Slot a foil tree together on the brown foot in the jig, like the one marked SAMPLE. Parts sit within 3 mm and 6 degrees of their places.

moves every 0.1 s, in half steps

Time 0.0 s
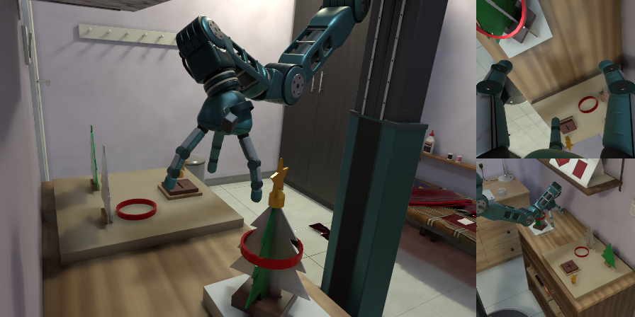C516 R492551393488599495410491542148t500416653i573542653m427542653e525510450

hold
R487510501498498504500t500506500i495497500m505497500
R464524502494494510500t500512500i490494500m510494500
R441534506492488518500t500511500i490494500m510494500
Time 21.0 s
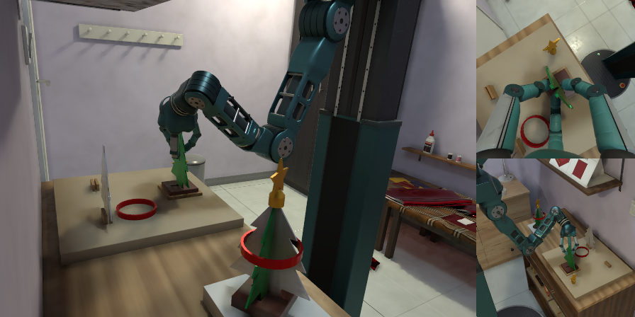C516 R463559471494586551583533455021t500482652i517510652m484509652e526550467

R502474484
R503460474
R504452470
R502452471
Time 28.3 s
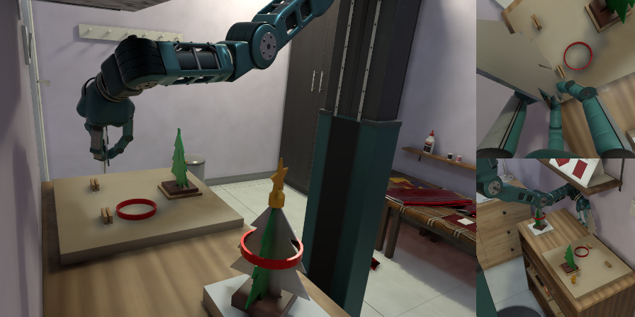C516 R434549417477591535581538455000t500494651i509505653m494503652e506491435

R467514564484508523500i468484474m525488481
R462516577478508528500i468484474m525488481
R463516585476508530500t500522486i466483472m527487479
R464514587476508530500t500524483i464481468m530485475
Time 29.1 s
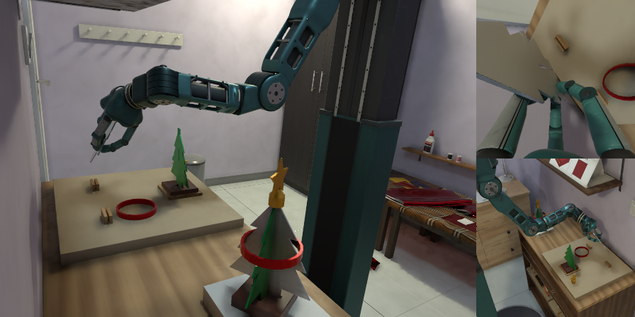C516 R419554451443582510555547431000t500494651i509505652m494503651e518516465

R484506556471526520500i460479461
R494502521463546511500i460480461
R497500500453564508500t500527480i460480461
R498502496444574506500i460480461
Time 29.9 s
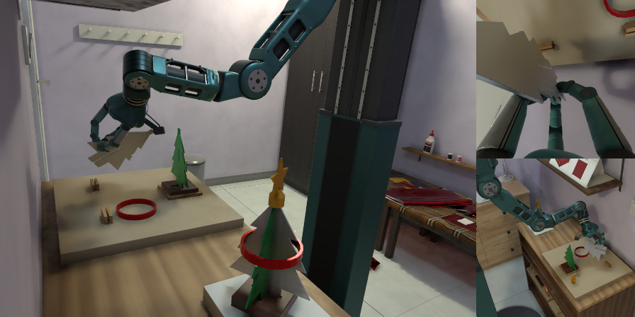C516 R417555456438578508464481409000t500494651i509505652m494503651e507510464

R500498500438578507500i460480461
R500500500437578506500i460480461
R498500499437578506500i460480461
R499500502438580507500t500528479i462478464
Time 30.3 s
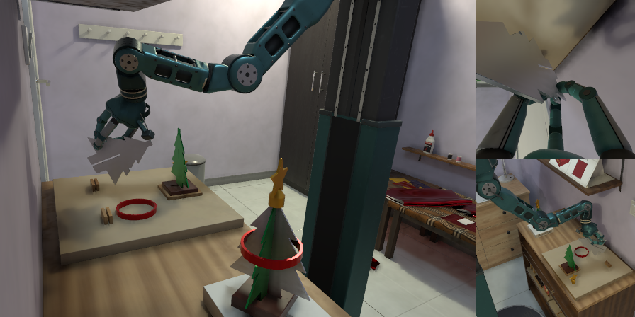C516 R417555456439578508426446459000t500494651i509505652m494503651e501507466

R499498502438580507500
R502498501437578509500
R500500500437578509500
R500500500437578509500
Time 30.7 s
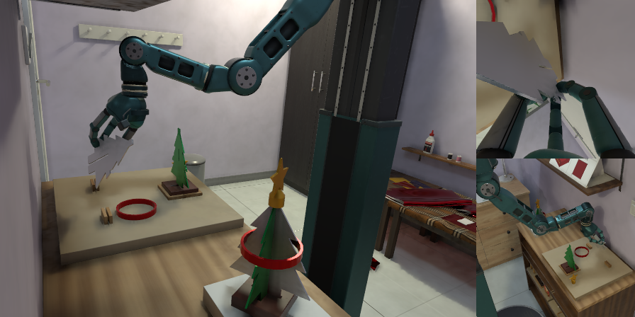C516 R417555456439578509427439532000t500494651i509505652m494503651e502509472

R500500500437580509500
R502500501438578507500
R502500501444570506500
R503498502451558507500
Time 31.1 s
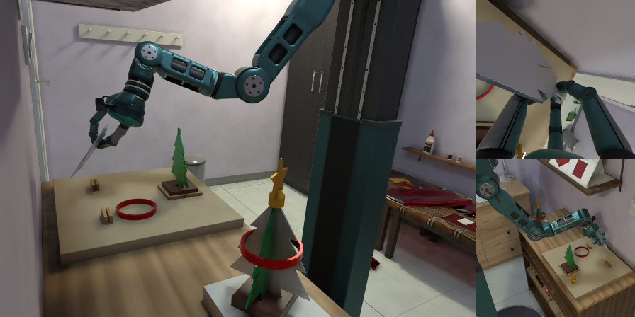C516 R417555456439579509462462584000t500494651i509505652m494503651e508514478

R524484511462544503500
R549466526468530498500
R564458533471522498500
R567456535472522496500
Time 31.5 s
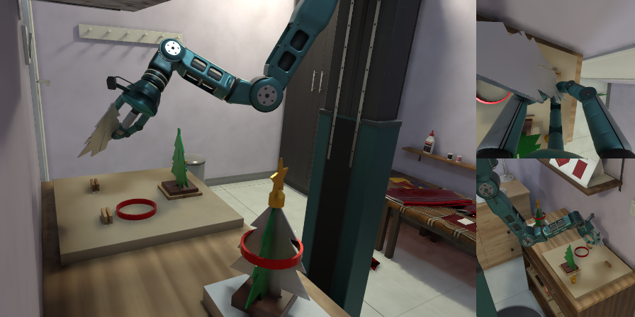C516 R427548461441581503483484597000t500494651i509505652m494503651e518520482

R568456536472522493500
R567454535472522493500
R565454534474522494500
R565454534474524494500
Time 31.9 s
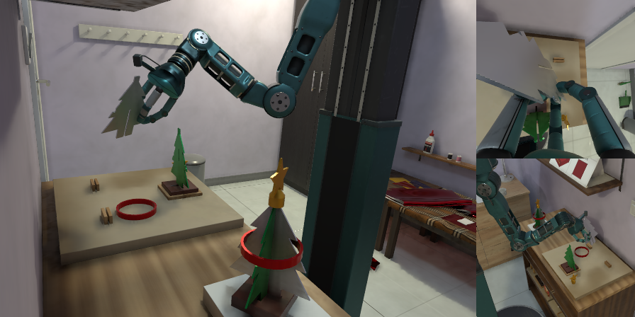C516 R442538468445583495499505600000t500494651i509505652m494503651e529524487

R565454537474524494500
R565456537472522496500
R568458533472522496500
R572464532472524493500
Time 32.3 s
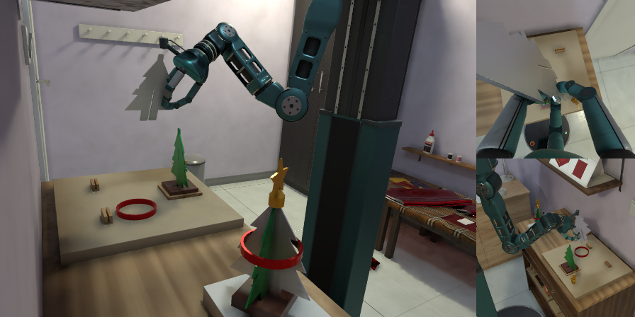C516 R456528475446583487516526595000t500494651i509505652m494503651e539526489

R571474526473522492500
R572486519473522492500
R564502510476520491500
R553516504481518492500
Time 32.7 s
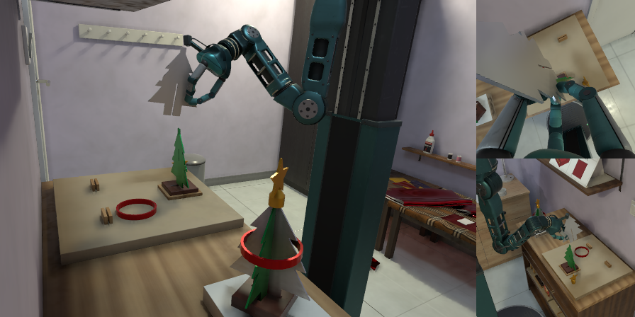C516 R470526478448583479532541585000t500494651i509505652m494503651e552527487

R537522499486512492500
R524522496492508494500
R512516497495506496500
R506510499
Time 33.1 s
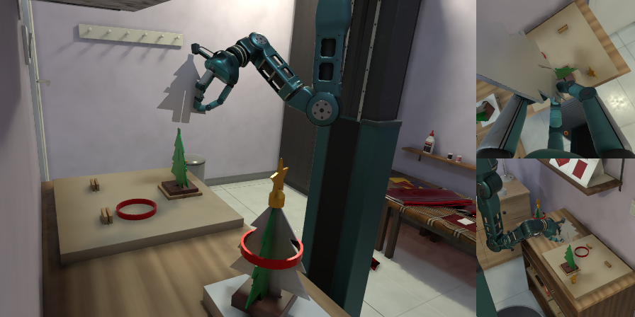C516 R475530477450583477539545580000t500494651i509505652m494503651e561527483

hold
hold
hold
R499504502500500497500
R496508502499500494500
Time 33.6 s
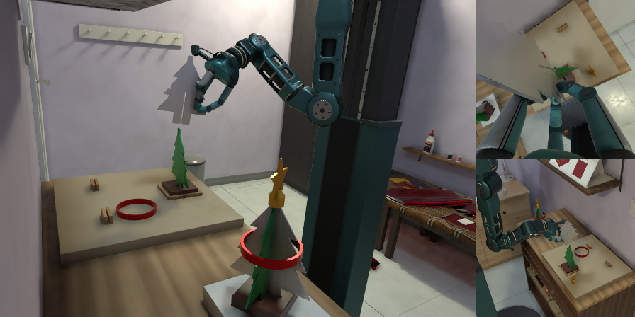C516 R475531478451584477539545580000t500494651i509505652m494503651e561527483

R496512502
R499512502
R500516500
R501520498
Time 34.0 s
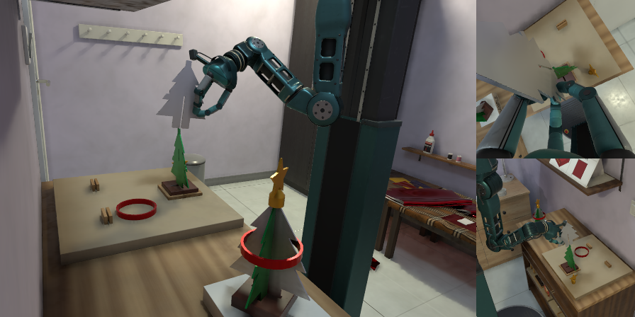C516 R475534478452585477540544580000t500494651i509505652m494503651e562527483

R500528497504500495500
R495538496505500491500
R492548497506500489500
R494554498506500489500
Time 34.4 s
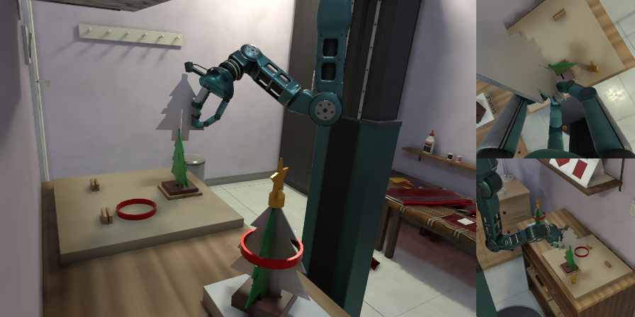C516 R474543477458588480543539582000t500494651i509505652m494503651e563527483

R497552498505500491500
R497546498505500494500
R498534499502500497500
R500522500
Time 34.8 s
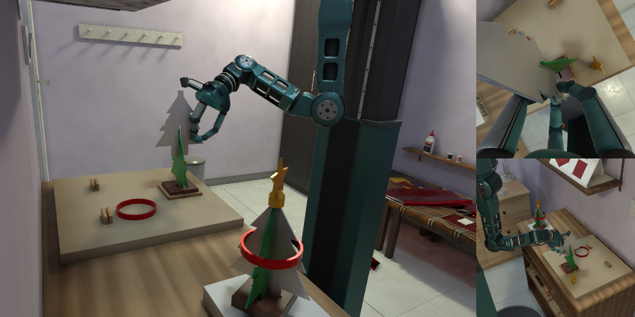C516 R474552477461590482544535583000t500494651i509505652m494503651e563527484

R500510500
hold
hold
R500502500
R498504499500502500500
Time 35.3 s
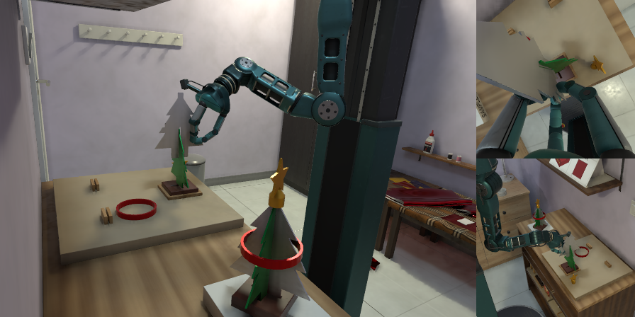C516 R473553477461590482544535583000t500494651i509505652m494503651e564527483

R500508497
R501510498
R500514500
R499514502
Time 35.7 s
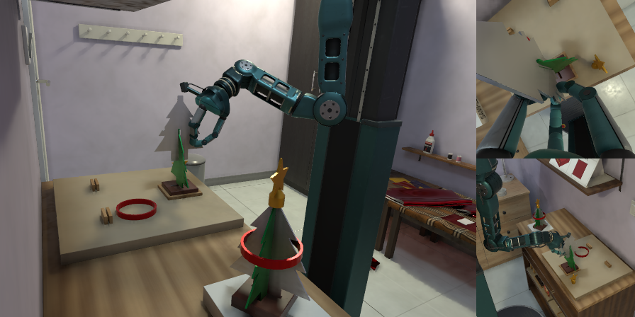C516 R473555477461590483545535582000t500494651i509505652m494503651e565527483

R500510500
hold
hold
hold
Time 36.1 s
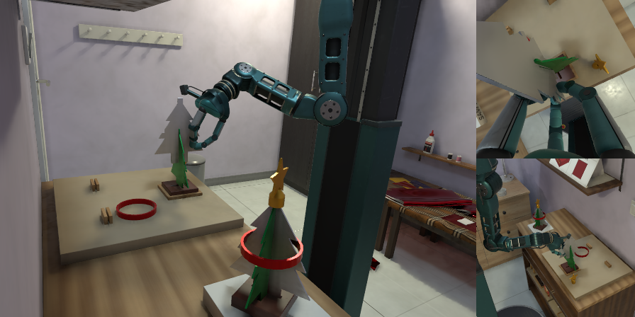C516 R473557477461590482545535582000t500494651i509505652m494503651e565526483

R500514500
R502532501
R502548501500498500500
R503554502
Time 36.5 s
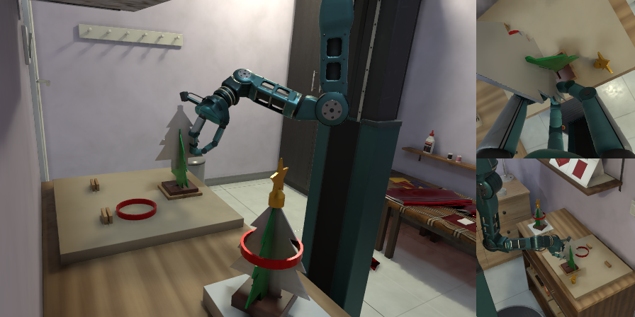C516 R474563477461590482544535582000t500494651i509505652m494503651e566526483

R502548501
R502536501
R502520501
hold
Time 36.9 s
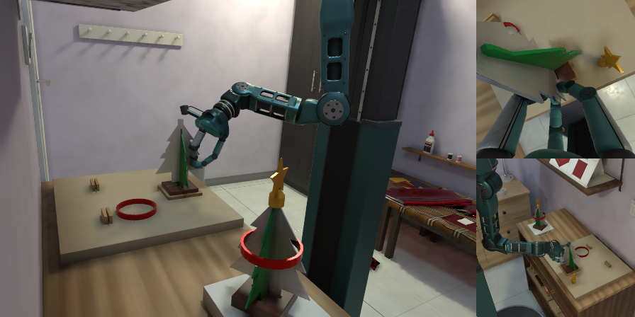C516 R474571477461590482544535583000t500494651i509505652m494503651e567526482

hold
hold
R500502500500502500500
R500506500
R500510500
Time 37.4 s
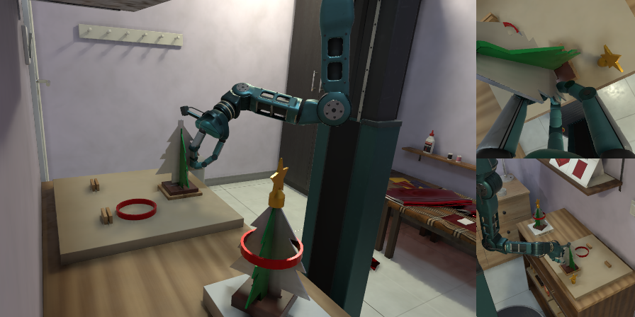C516 R474571477461590483545535582000t500494651i509505652m494503651e567526482

R500510500
R500512500
R500516500
R500520500
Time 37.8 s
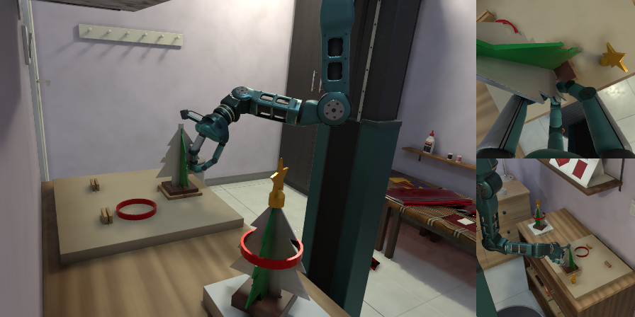C516 R474574477461590482545535582000t500494651i509505652m494503651e567526482

R500518500
R500512500
hold
hold
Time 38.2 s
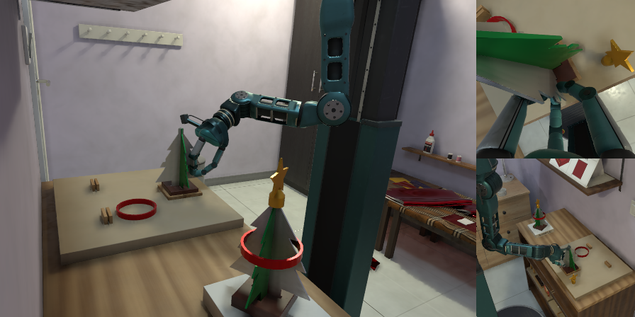C516 R474577477461590482545535582000t500494651i509505652m494503651e567526482

hold
Rt500525482i465480468m531482470
Rt500510492i480488485m516491486
Rt500493499i500500497m497502498
Rt500487501i508505500m489506501
Rt500486502i509505500m488507502
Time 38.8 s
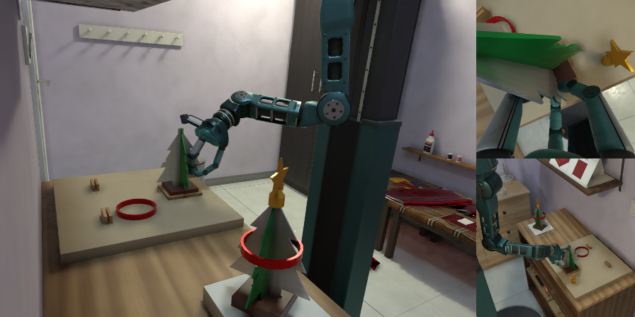C516 R474577477461590482545535582011t500486651i512507652m489506651e567526482

R500500500t500488503i508505501m488507503
Rt500497501i503502501m496503501
hold
R502488501t500502500i499499500m502499500
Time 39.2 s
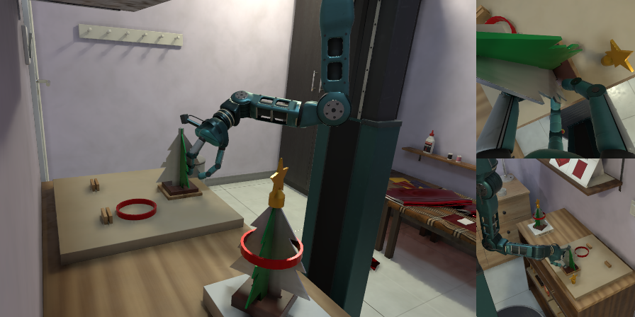C516 R474577477461590482545535582025t500479653i518510653m482510653e567526482

R504468501
R506444502t500501500
R509424505
R512418504
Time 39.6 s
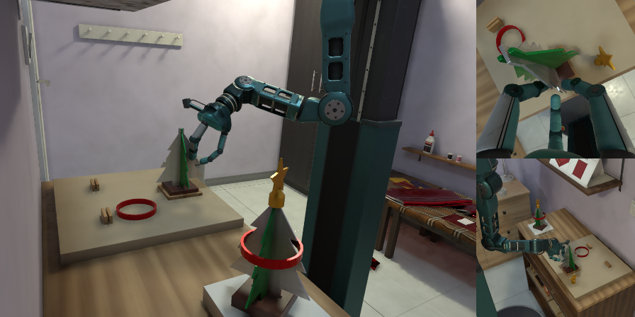C516 R475563478461590483545535582022t500481653i517510652m483510653e568526482

R510424503
R506448502
R502476501
hold
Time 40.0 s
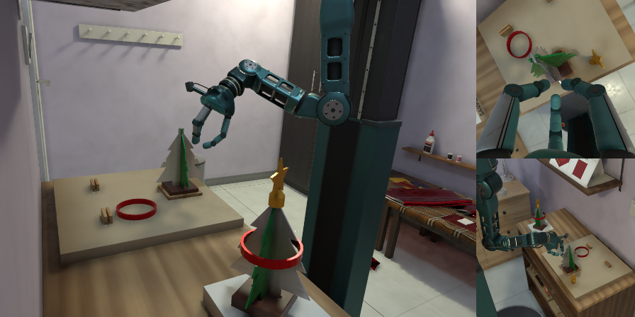C516 R477554478461590483545535582022t500481653i517510652m483510653e567526482

hold
R497476495502492494500t500497500i502501500m498501500
R492452488504484488500t500492500i507504500m493504500
R485434480510478485500t500487500i512507500m488507500
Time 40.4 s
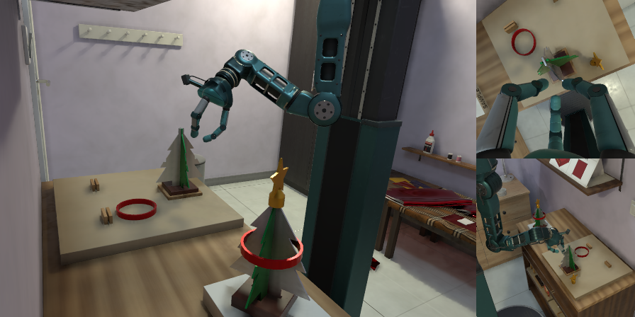C516 R476548477467593482540531586031t500476653i520512652m480512653e561527484

R478430473515476481500t500483500i515509500m485509500
R461442456515476484500t500482500i516509500m484510500
R446464439513476487500t500482500i516509500m483510500
R439500429509476492500t500482500i516510500m483510500
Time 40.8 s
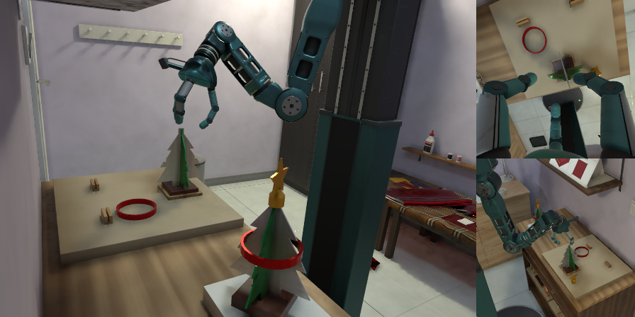C516 R467538466480597488527518595074t500454653i539522653m461523653e538526488

R439530429505478497500t500482500i517510500m483510500
R444556438503480500500t500483500i516509500m484509500
R451570446502482501500
R459582455502482501500
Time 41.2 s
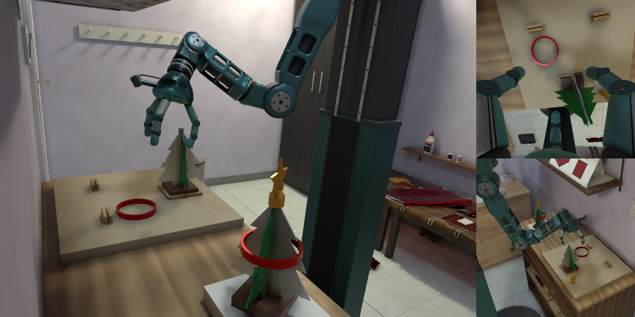C516 R456550453484598488513514598113t500435653i556532653m444532653e528523484

R464590461503480500500
R468594467502478497500
R469590468505474494500
R470566466507470491500
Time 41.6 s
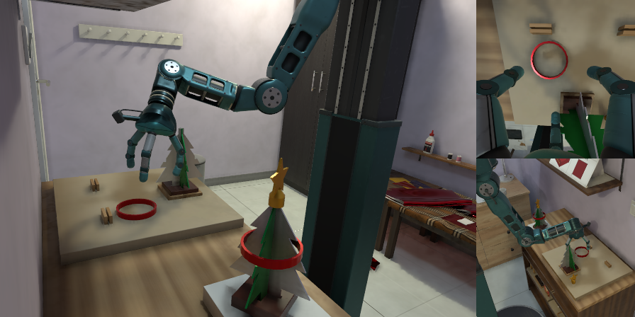C516 R450569446490599490496510599115t500434653i557533653m443533653e521521481

R469540465509470489500
R472518468509474489500
R477508471512478492500
R485506478512484494500
